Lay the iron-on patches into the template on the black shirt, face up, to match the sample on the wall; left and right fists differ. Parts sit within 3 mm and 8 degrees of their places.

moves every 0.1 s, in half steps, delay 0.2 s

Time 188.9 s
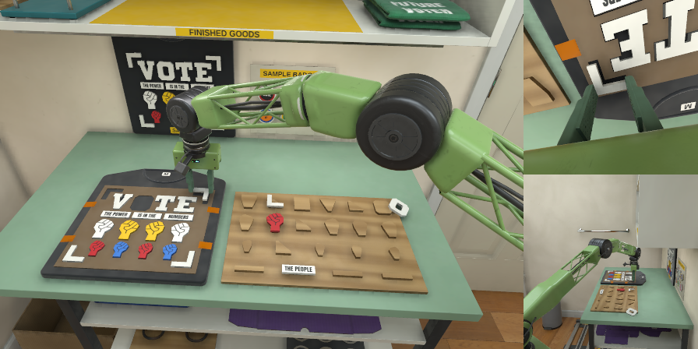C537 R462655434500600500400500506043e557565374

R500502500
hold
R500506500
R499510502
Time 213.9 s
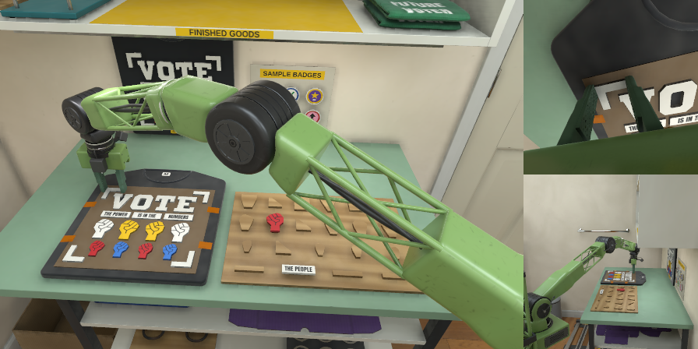C537 R401658436500600500600500495047e498570377

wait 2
R500472500
R501442498
R507418492
R514418481500500500540
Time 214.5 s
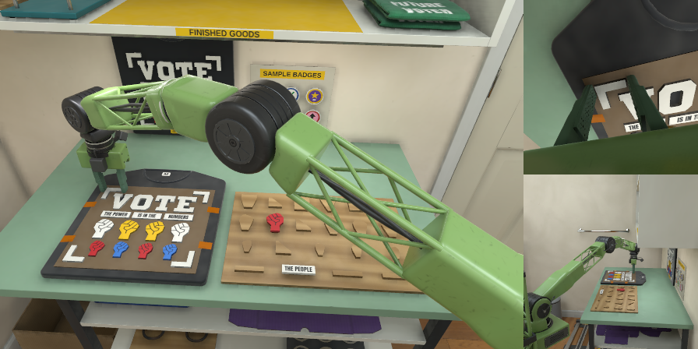C537 R401655436500600500600500495048e498568377

R526424464500500500540
R537438449500500500540
R544456440500500500540
R544474440500500500531
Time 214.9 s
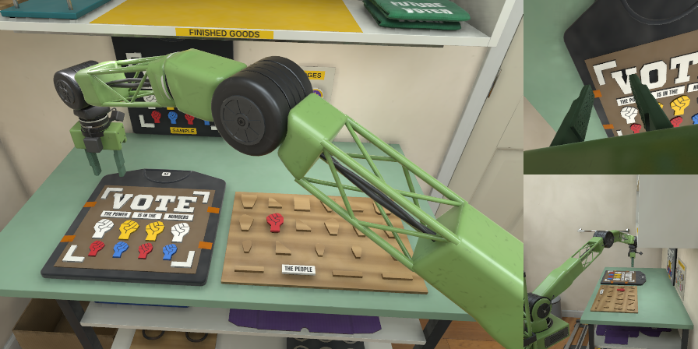C537 R405640432500600500600500495060e502557373

R536488451
R528496465
R517500480
R508500488
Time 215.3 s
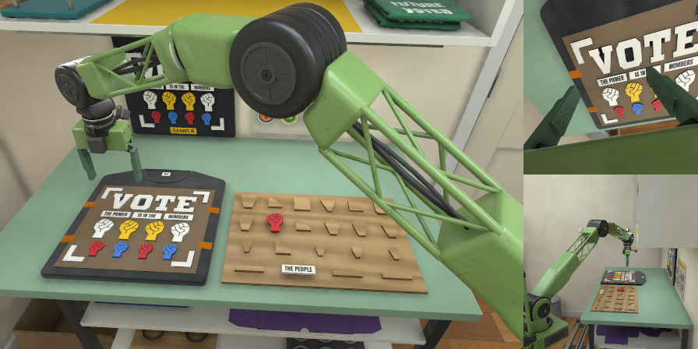C537 R414633419499600500600501495104e511535364

R504500495
hold
hold
hold
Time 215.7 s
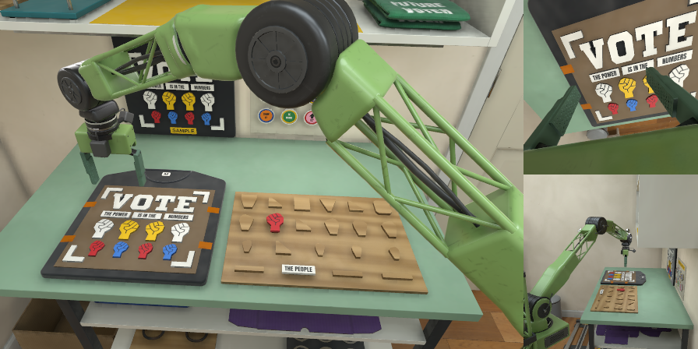C537 R416633417500600500600500495104e511534363

hold
hold
hold
hold
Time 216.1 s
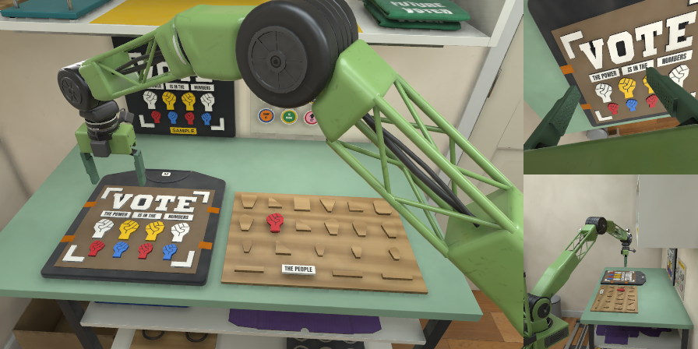C537 R416633417500600500600500495104e511534363

hold
hold
hold
hold
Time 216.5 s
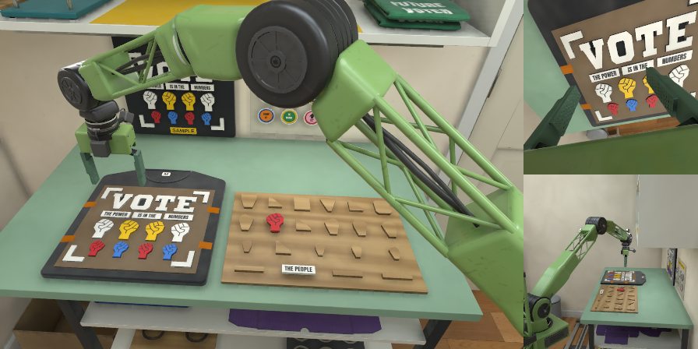C537 R416633417500600500600500495104e511534363

done
